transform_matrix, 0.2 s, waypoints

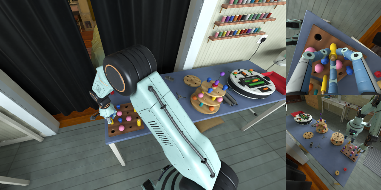R 488 156 74, 0 0 -100, 97 -26 0, 17, tips 0 -17 147, 14 8 147, -15 8 147. Base. Camera 40 170 745, 58 -34 -74, -51 -86 0
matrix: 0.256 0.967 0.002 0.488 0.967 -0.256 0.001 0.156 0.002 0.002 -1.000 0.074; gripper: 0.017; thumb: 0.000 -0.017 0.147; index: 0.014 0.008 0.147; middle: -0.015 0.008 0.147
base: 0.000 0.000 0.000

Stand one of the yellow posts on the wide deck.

matrix: 0.257 0.967 0.003 0.489 0.967 -0.257 0.001 0.156 0.002 0.002 -1.000 0.077; gripper: 0.001; thumb: 0.000 -0.005 0.140; index: -0.001 0.000 0.137; middle: 0.001 -0.001 0.137
